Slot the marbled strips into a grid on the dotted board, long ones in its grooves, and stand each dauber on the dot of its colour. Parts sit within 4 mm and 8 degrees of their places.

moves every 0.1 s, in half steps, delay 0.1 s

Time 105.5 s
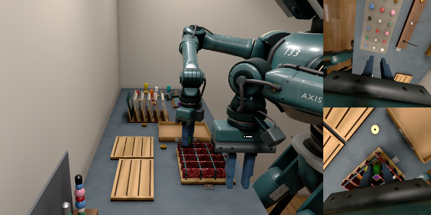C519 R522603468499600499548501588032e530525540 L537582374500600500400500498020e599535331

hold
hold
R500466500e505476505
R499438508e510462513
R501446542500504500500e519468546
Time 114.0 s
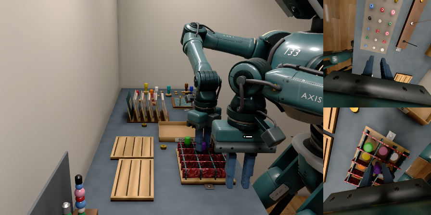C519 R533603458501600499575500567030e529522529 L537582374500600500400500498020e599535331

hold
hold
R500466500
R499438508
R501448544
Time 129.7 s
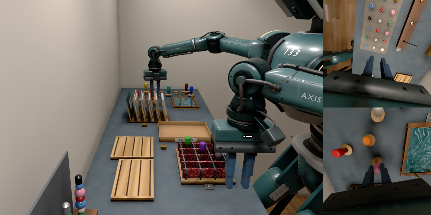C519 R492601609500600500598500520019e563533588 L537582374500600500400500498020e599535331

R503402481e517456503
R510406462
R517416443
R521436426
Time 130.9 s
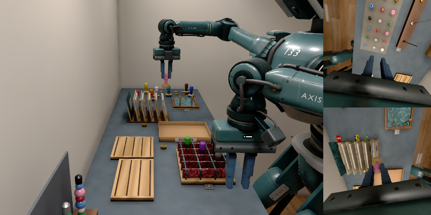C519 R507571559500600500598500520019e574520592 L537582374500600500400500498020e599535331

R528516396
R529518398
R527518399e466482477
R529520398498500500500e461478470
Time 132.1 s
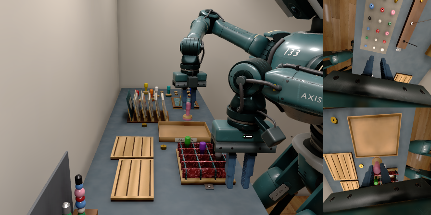C519 R526584493500600500598500519019e545510563 L537582374500600500400500498020e599535331

R527520401e455490408
R526522407e461498409
R523526417
R516528445
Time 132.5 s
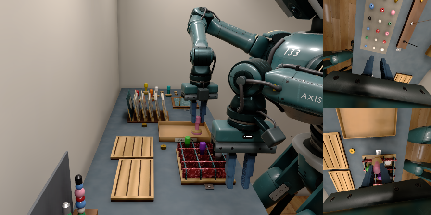C519 R531588475500600500598500519019e537509547 L537582374500600500400500498020e599535331

R508526472
R502516490
R502506498
hold
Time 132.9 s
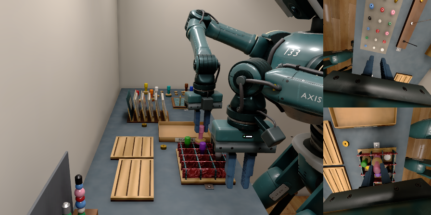C519 R533593469500600500598500519019e534511539 L537582374500600500400500498020e599535331

hold
R500508500
R500518500
R500528500502500500500
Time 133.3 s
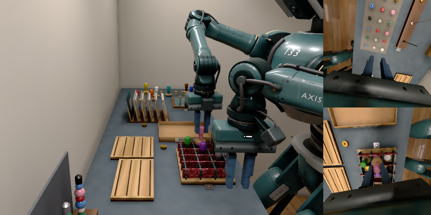C519 R533595469500600500598500519019e534512538 L537582374500600500400500498020e599535331

R500534500
R500532500
R500526500
R500518500
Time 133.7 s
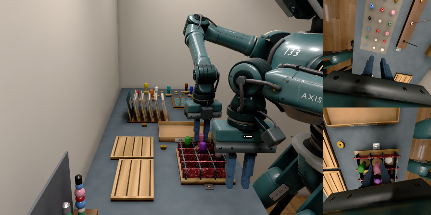C519 R533601469500600501598500519019e532515537 L537582374500600500400500498020e599535331

R500512500
R500506500
hold
hold
R500502500500498500513
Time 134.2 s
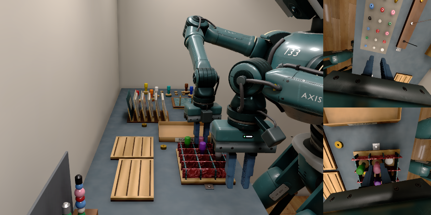C519 R533603469500600500598500519019e532516536 L537582374500600500400500498020e599535331

hold
R500502500500500500500
hold
hold
hold
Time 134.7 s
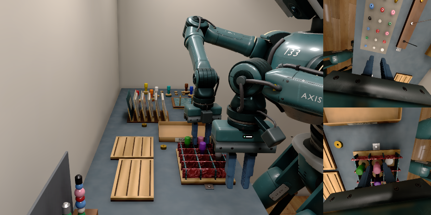C519 R533603469500600500598500520032e532517536 L537582374500600500400500498020e599535331

R498464502
R499434508
R503438542500504500500e526460553
R505462582500508500500e536472586
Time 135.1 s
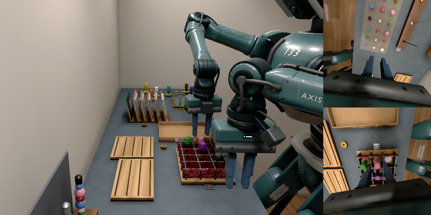C519 R533594470500600500598500520032e533513539 L537582374500600500400500498020e599535331

R504482603500508500500e542488603
R507496608500508498500e549504604
R507502606502510498500e557510602
R507504606502510500500e564514595
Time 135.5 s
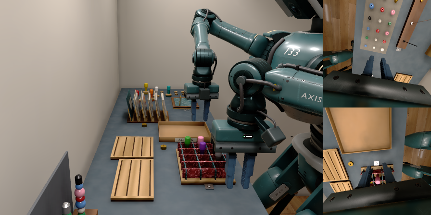C519 R535591492500600500599500513032e542510559 L537582374500600500400500498020e599535331

R507506608502508500500e574518596
R505506611500508500500e585524592
R505504609500510500500e593538587
R507504606502510500500e596558580
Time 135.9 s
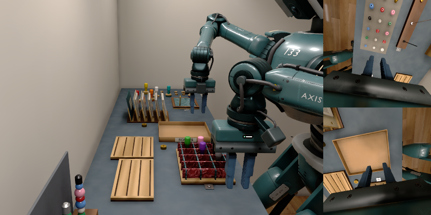C519 R536592516500600499600500506032e559514581 L537582374500600500400500498020e599535331

R507506608502510500500e600568567
R507506608502508500500e601566553
R505504611502508500500
R505504611502510500500
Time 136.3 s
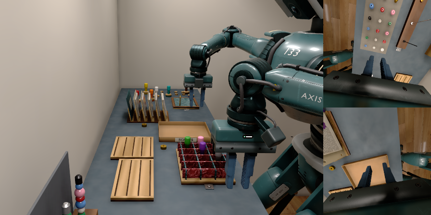C519 R537593542500600499600500499032e587531598 L537582374500600500400500498020e599535331

R505504609502510500500
R505504611502508500500
R505504611502508500500
R505504611502510500500
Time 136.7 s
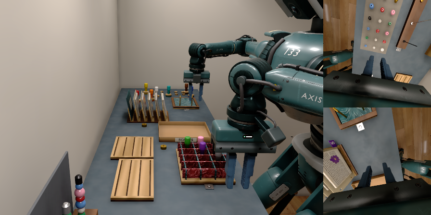C519 R539594565500600499600500492032e606541600 L537582374500600500400500498020e599535331

R505504609502510498500
R505504611502510498500e538524496
R507504608502510500500e530522495
R507504606502508500500e522512497
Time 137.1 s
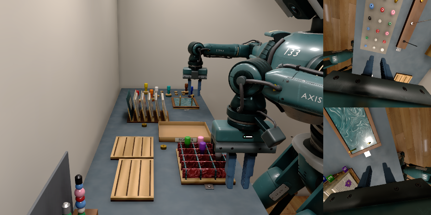C519 R540595586500600499599500486032e613545600 L537582374500600500400500498020e599535331

R505502609502508500500e512504498
R505504609502510500500e502502500
R505504607502510500500e494498501
R505502607502508500500e486494502
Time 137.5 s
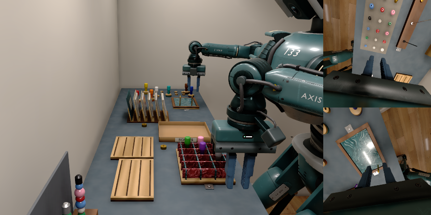C519 R541596609500600499598499479032e616546599 L537582374500600500400500498020e599535331

R505502607502508500500
R505504607502510500500
R504504603502510502500
R503502597500508502500
